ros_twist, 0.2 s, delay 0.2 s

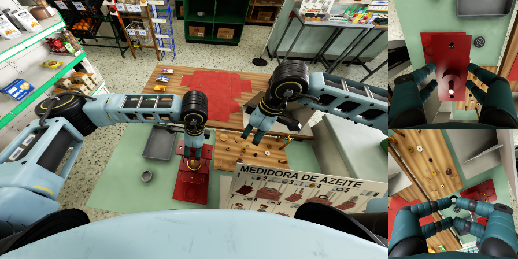R 361 -212 330, 0 0 -100, -82 57 0, 5, tips 19 -10 110, 19 11 110, -19 6 108, -19 -7 108. L 340 -9 270, -1 0 -100, 98 -18 -1, 54, tips 19 32 130, 19 -38 131, -19 -38 131, -19 32 130. Base. Camera 125 -3 730, 55 -1 -84, -2 -100 0

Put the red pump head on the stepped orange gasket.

right_twist: {linear: {x: 0.000, y: 0.000, z: 0.000}, angular: {x: 0.00, y: 0.00, z: 0.00}}
right_gripper: {position: 0.000}
right_thumb: {thumb_x: 0.000, thumb_y: 0.000, thumb_z: 0.000}
right_index: {index_x: 0.000, index_y: 0.000, index_z: 0.000}
right_middle: {middle_x: 0.000, middle_y: 0.000, middle_z: 0.000}
right_ring: {ring_x: 0.000, ring_y: 0.000, ring_z: 0.000}
left_twist: {linear: {x: 0.001, y: 0.000, z: -0.009}, angular: {x: 0.00, y: 0.00, z: 0.00}}
left_gripper: {position: 0.039}
left_thumb: {thumb_x: 0.000, thumb_y: 0.000, thumb_z: 0.000}
left_index: {index_x: 0.000, index_y: 0.000, index_z: 0.000}
left_middle: {middle_x: 0.000, middle_y: 0.000, middle_z: 0.000}
left_ring: {ring_x: 0.000, ring_y: 0.000, ring_z: 0.000}
cmd_vel: {linear: {x: 0.000, y: 0.000}, angular: {z: 0.00}}
